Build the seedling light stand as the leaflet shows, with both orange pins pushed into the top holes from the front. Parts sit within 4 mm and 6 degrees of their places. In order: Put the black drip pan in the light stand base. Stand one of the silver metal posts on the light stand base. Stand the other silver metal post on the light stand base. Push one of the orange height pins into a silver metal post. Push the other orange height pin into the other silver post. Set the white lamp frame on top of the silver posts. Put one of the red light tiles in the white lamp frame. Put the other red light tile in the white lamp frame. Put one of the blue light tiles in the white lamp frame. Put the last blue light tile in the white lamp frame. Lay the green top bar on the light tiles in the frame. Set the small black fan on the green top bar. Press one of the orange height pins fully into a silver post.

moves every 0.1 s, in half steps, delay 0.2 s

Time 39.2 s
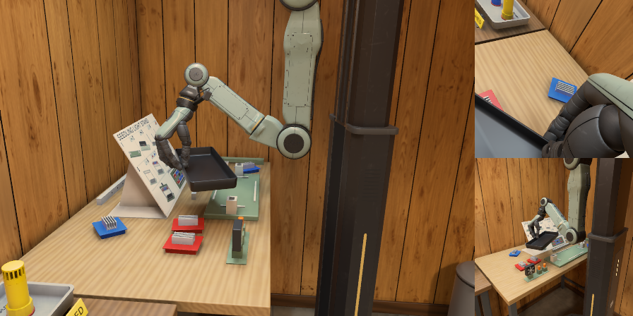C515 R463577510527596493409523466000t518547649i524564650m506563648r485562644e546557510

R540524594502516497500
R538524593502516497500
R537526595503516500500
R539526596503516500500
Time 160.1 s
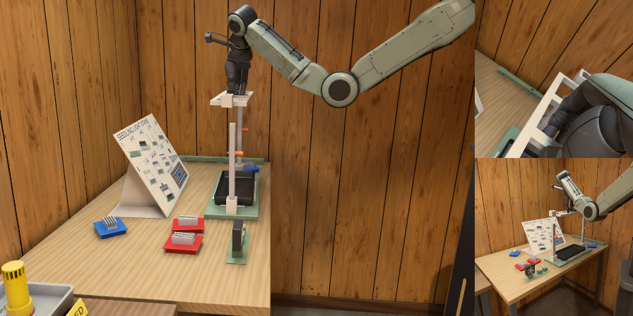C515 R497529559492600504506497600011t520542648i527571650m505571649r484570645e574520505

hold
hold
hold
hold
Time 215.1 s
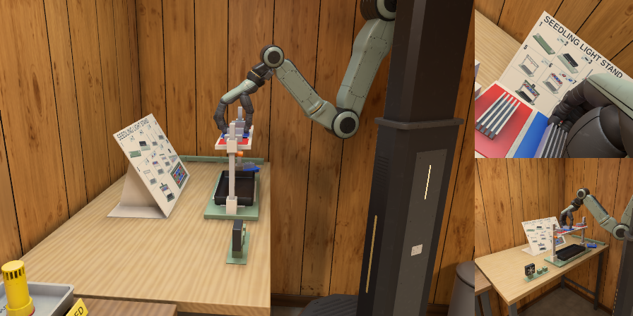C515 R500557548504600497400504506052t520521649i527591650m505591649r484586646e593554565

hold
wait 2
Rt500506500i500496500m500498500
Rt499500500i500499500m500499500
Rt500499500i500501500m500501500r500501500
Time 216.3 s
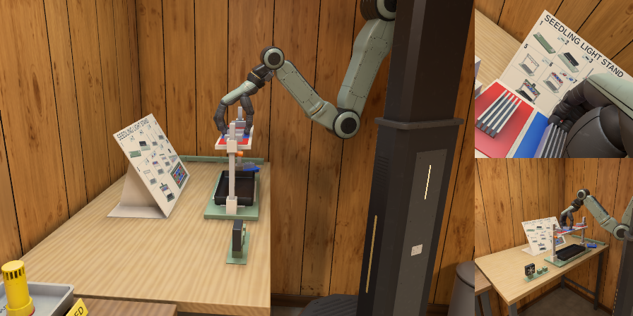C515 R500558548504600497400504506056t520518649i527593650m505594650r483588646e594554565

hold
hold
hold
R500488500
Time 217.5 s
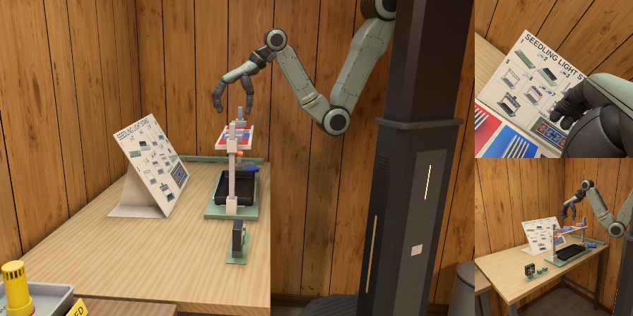C515 R498540560492600500400492503074t520510649i527603650m505603650r483603646e587552569

R514500602510494497500
R517504602511494496500
R518508600510492497500
R520514601508488499500
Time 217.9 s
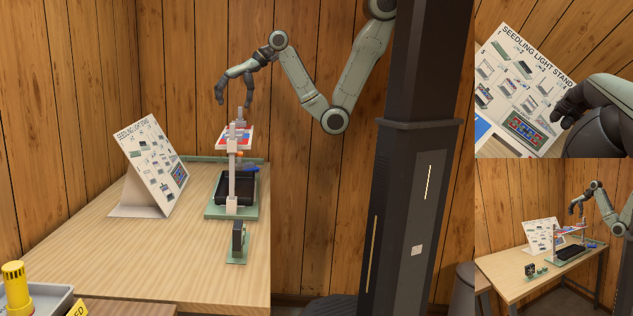C515 R500538584489599505401489498074t520510649i527603650m505603650r483603646e588552577

R520518601508486503500
R518524600505484506500
R518528600504482508500
R516538596504480508500
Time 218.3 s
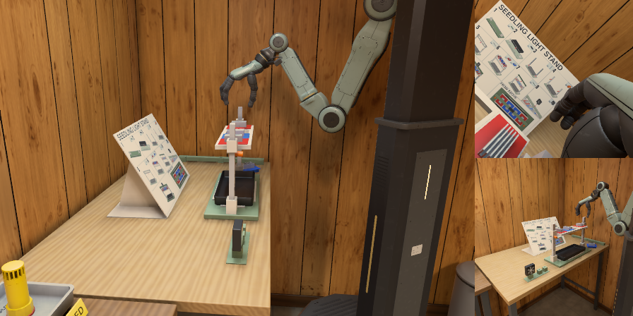C515 R504542606487599509402488488074t520510649i527603650m505603650r483603646e592552585

R516552589504478505500
R517568575500478500500
R517582555499480494500
R515592536500482490500
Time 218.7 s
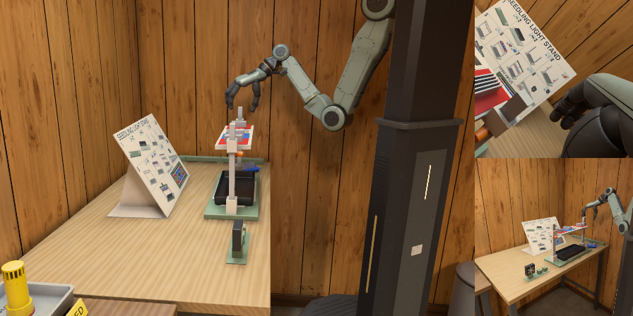C515 R507552627481598508406484471074t520510649i527603650m505603650r483603646e597552591

R514600518498482486500
R514602505497484483500
R512602501497486483500
R510602500498488486500
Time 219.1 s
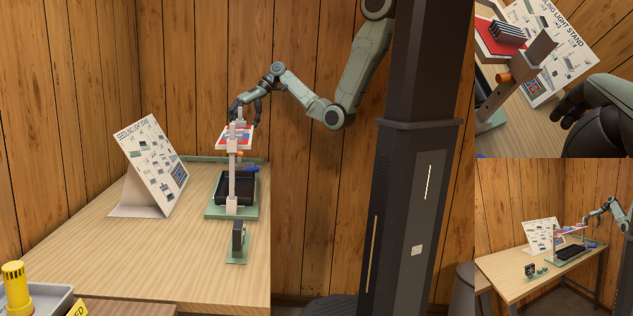C515 R511573634488599503410491458074t520510649i527603650m505603650r483603646e598552593

R508600499498490489500
R507588498499494492500
R504566498499496494500
R501540498
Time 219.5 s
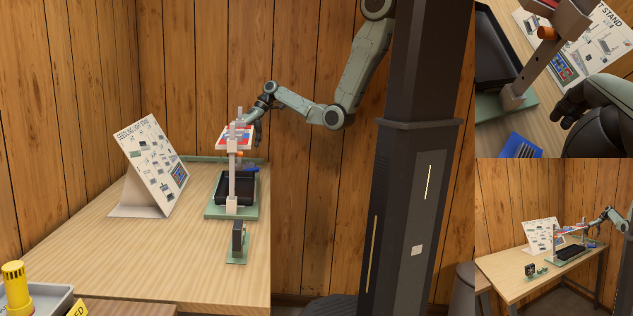C515 R514596633498600500413499450074t520510649i527603650m505603650r483603646e598552592

R500516500
hold
hold
hold
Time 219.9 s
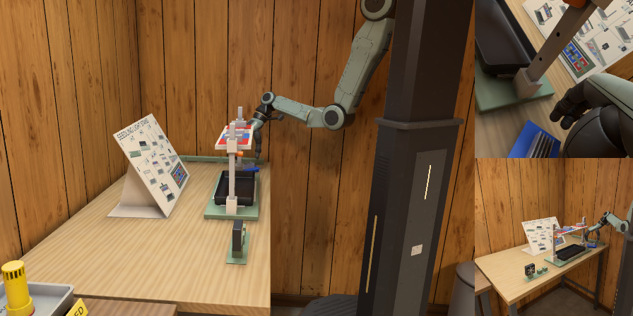C515 R514603633500600500414500449074t520510649i527603650m505603650r483603646e598552592

hold
R500518500
R500536500500498500500
R500540500
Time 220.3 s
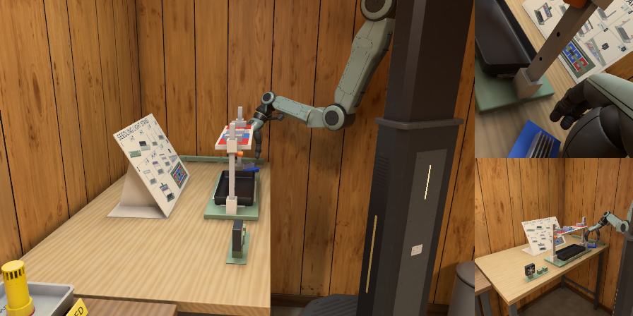C515 R514605633500600500414500449074t520510649i527603650m505603650r483603646e598552592

R499534502
R500520500
hold
hold
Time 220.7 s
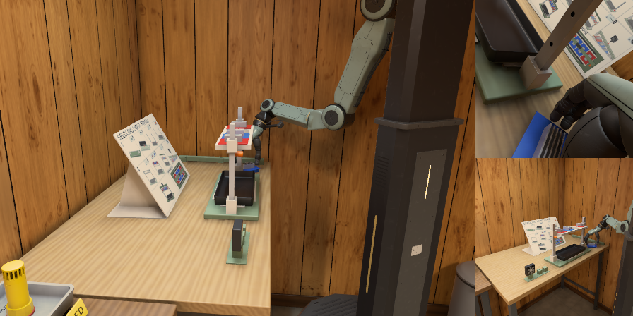C515 R514612633500600500414500448074t520510649i527603650m505603650r483603646e598552593

Rt500501500i500499500m500498500r500498500
Rt500505500i500495500m500495500r500495500
Rt500508500i500492500m500492500r500492500
Rt500511500i500490500m500490500r500490500
Rt499510500i500489500m500489500r500489500
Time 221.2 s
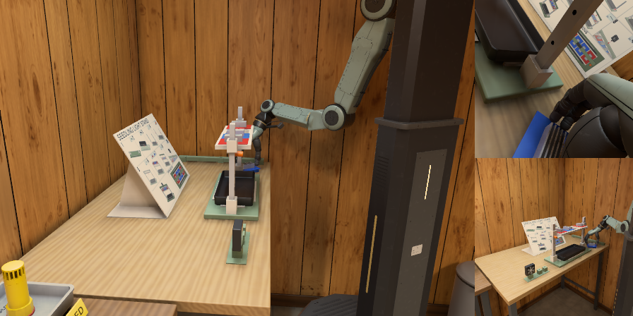C515 R514612633500600500414500448065t520514649i527598650m505598650r483598646e598552592

Rt499509500i500495500m500495500r500495500
Rt500499500i500499500m501500500r500495500
Rt501504499i500498499m500500499
Rt501509498i500495499m500497499
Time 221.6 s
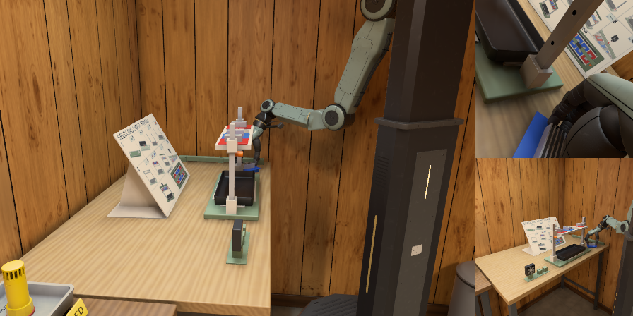C515 R514612633500600500414500448054t519519649i527592650m505592650r483588646e598552592

Rt501513498i500493499
hold
Rt501513498i500491499m500494499r500498500
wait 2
R500480500
R504458498498500499500
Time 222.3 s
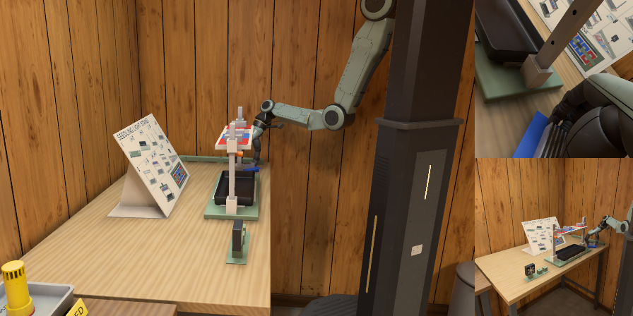C515 R514612633500600500414500448051t520521649i527591650m505591650r483585646e598552592

R517438487489502502500
R532428477480502503500
R545432469472502504500
R555442463465504504500
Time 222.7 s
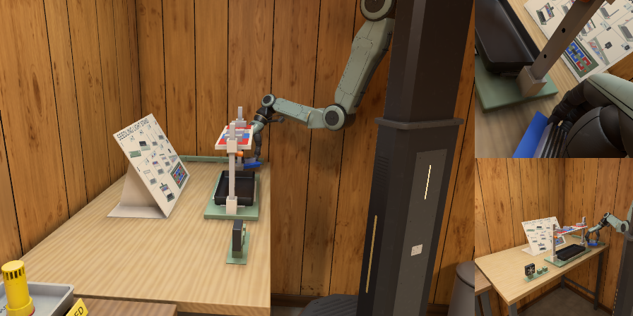C515 R516602631499600495414496449051t520521649i527591650m505591650r483585646e600553592

R560452460462504504500
R559458457462502504500
R561458448463502503500
R561456438466504502500
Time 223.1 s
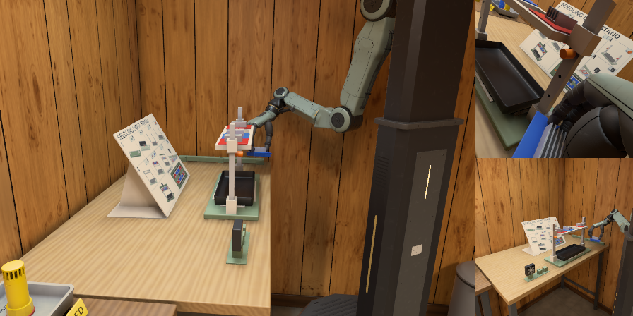C515 R528589621494595470413480454051t520521649i527591650m505591650r483585646e607555588

R556454427476504499500
R546452417488504496500
R533450412500504493500
R521448411507504490500
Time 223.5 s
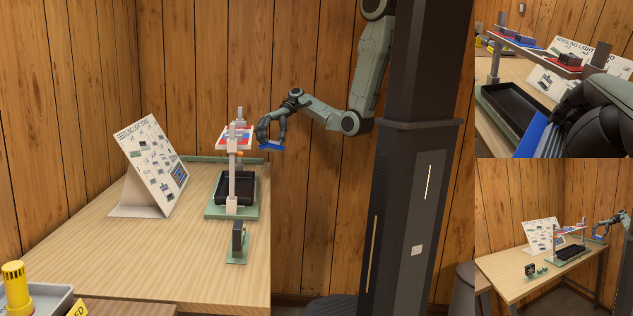C515 R540579606492588452412471462051t520521649i527591650m505591650r483585646e616557576

R507436420506508492500
R494422434500514493500
R477414451495520494500
R460414463494522495500
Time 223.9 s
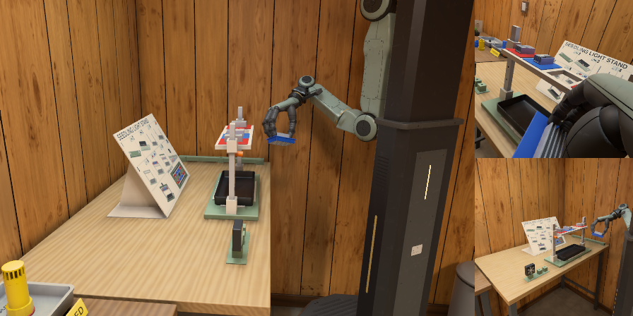C515 R544565588494590457409478466051t520521649i527591650m505591650r483585646e623557567

R445432470502522494500
R437452471512520494500
R435466470518520493500
R437476471519518494500
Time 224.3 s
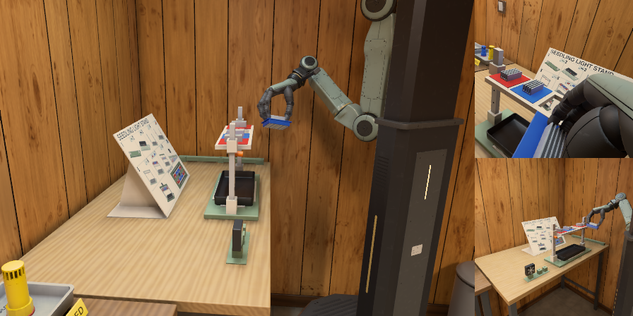C515 R534549580492591459403484481051t520521649i527591650m505591650r483585646e617557572

R437482474522516494500
R438488476525516493500
R436492475525516493500
R435502474526516492500
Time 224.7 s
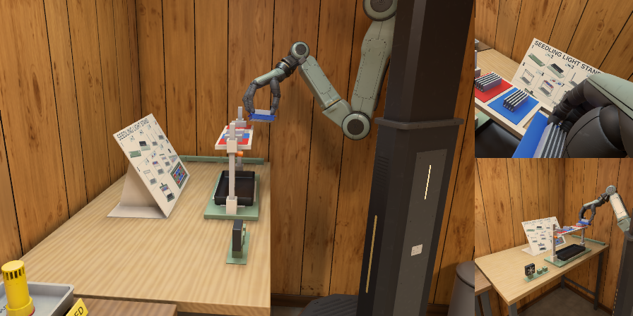C515 R520544574494597476401492492051t520521649i527591650m505591650r483585646e605556575

R431512472528516493500
R442524474525514493500
R463538483515510496500
R483536493508504499500
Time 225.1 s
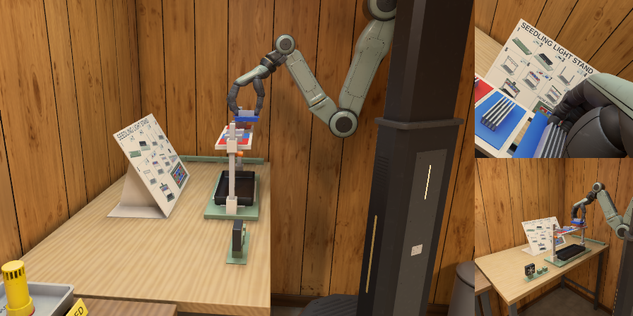C515 R506546569499600496400499504051t520521649i527591650m505591650r483585646e593554571

R497518500
hold
R500500503499500502500
hold
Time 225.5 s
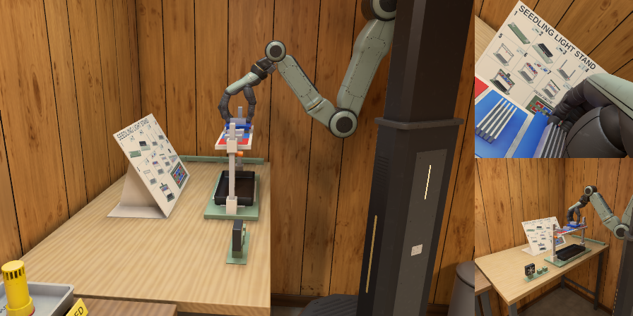C515 R503551568500600501400500507051t520521649i527591650m505591650r483585646e594554570

R497502500498500499500
R495504504496500495500
R495504504498500493500
R496506502
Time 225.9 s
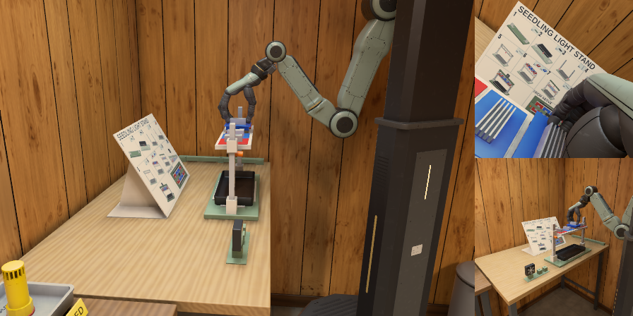C515 R502552568501600500400501507051t520521649i527591650m505591650r483585646e593554570

R498510499
R501510498
R503508500
R502508501
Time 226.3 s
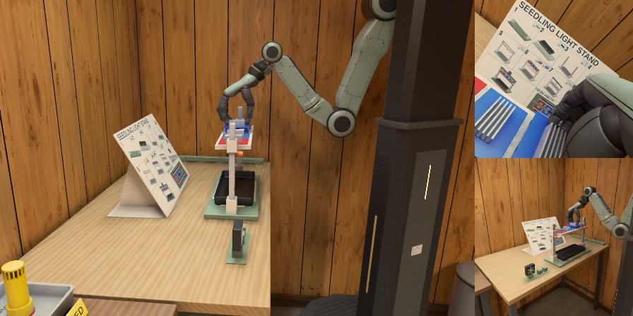C515 R501554569504600500400504507051t520521649i527591650m505591650r483585646e593554570

R500510500
R500510500
R500510500
R500510500
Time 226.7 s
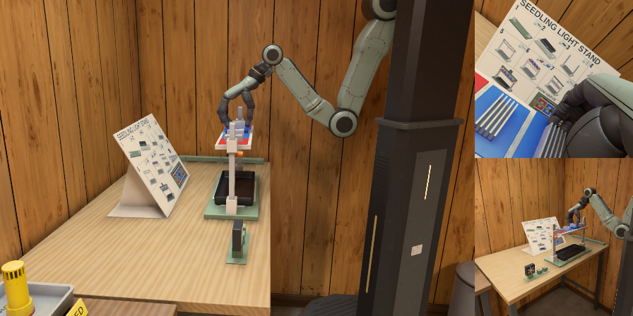C515 R502556569503600500400503507051t520521649i528591650m505591650r483585646e595554570

R503508500
hold
hold
hold
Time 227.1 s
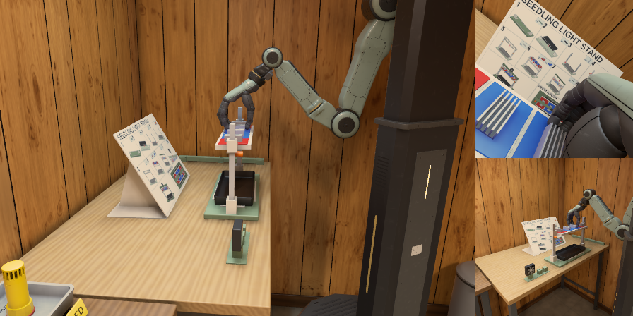C515 R502558569503600500400503507051t520521649i528591650m505591650r483585646e596555570

Rt500509499i499494499m500496499
Rt500503500i500498500m500499500
Rt500499500i500501500m500501500
Rr500501500
Ri500501500m500501500r500502500
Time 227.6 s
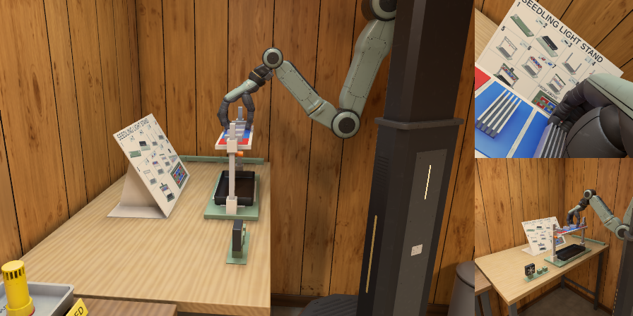C515 R502558569503600500400503507054t520519649i527592650m505592650r483585646e596555570

Rt500499500i500501500m500501500
Rt500497500i500503500m500503500r500504500
Rt500493500i500507500m500506500r500508500
Rt500495500i500506500r500511500
Rr500510500
hold
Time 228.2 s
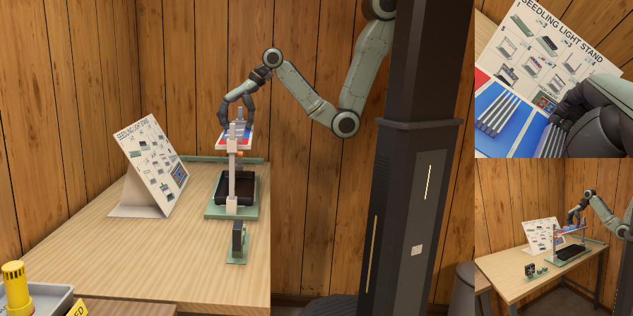C515 R502558569503600500400503507064t520514649i527597650m505597650r483592646e596555570

hold
R500496500
R500476500
R497454500t500499500i500501500m500501500r500501500
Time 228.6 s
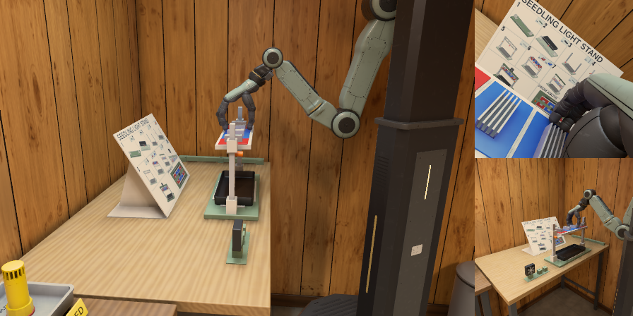C515 R502558569503600500400503507067t520513649i527599650m505599650r483599646e596554570

R487438510497506500500t500496500i500504500m500505500r500505500
R476432522493514502500t500492500i500508500m500508500r500508500
R461446533488520503500t500490500i500510500m500510500r500510500
R448468544485526504500t500489500i500511500m500511500r500511500
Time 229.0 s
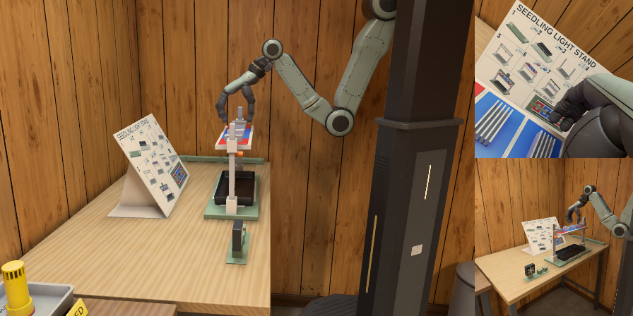C515 R500547570502600498401503510072t520511649i527602650m505602650r483602646e585551571

R445486551483532503500t500489500i500511500m500511500r500511500
R446498552486532502500t500489500i500510500m500511500r500511500
R451508553487532500500t500489499i500507500m500511500r501511499
R454514556488534499500t500490498i500510498m500511499r501511498
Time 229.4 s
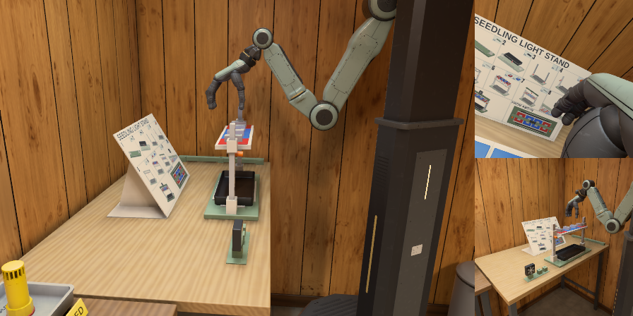C515 R489540579499599486405503531100t520497649i528616650m505615650r483616646e576547576

R457524558492534497500t500493497i500508497m500508498
R462532559495534494500r500504499
R469540559493532490500
R474544558493532490500
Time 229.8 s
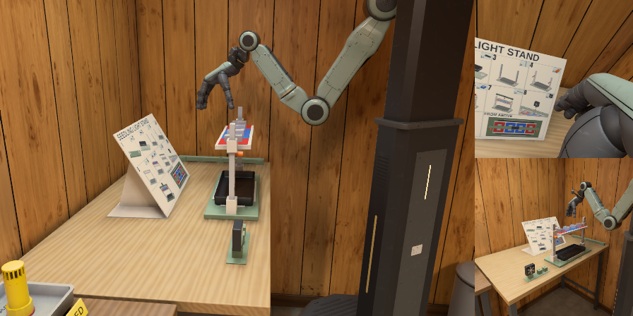C515 R479544592497598479416509553115t520486647i528626649m505628649r484628644e570544580

R483552557491532488500
R488556556488530489500
R492560554486528489500
R496562552484528488500
